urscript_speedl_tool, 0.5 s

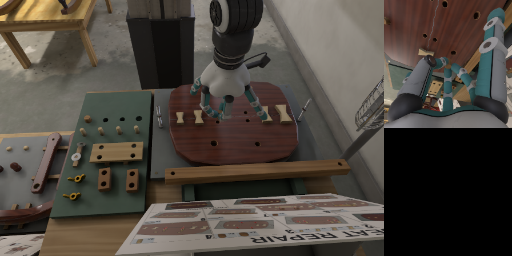R 73 443 397, 0 100 0, -48 0 -88, 10, tips 0 -12 146, 100 -32 140, 8 11 146, -8 11 146, -90 -29 145. Base. Camera 1435, 0 79 61, 100 -1 0

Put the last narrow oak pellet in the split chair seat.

speedl(in_tool([0.190, -0.050, 0.087, 0.00, 0.00, 0.00]), a=5)
rq_move(255)
set_thumb([0.000, 0.000, 0.000])
set_index([0.000, 0.000, 0.000])
set_middle([0.000, 0.000, 0.000])
set_ring([0.000, 0.000, 0.000])
set_little([0.000, 0.000, 0.000])
set_base([0.000, 0.000, 0.000])
